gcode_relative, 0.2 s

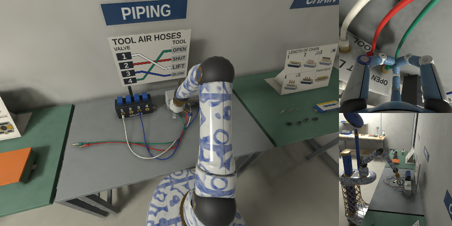R 615 -57 884, 40 0 -92, -13 99 -6, 2, tips 0 -10 132, 7 6 131, -6 5 132. Base. Camera 15 132 1605, 63 -16 -76, -25 -97 0

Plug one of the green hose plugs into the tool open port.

G91 G1 X-3.9 Y0.2 Z-0.7 A0.0 B0.0 C0.0 S6.8
